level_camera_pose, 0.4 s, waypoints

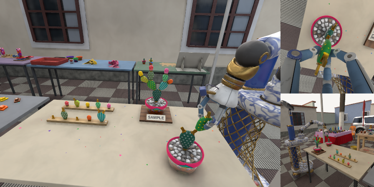R 245 294 414, -27 96 6, 26 2 97, 10, tips 0 -25 146, 6 5 144, -6 3 144. Base. Camera 506, 1 41 91, 100 -2 0
R561573354473596506526502597010t500500500i500500500m500500500 B500500500

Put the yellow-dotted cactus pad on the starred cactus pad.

R561575354472596506526501597010t500531482i492481490m513479485
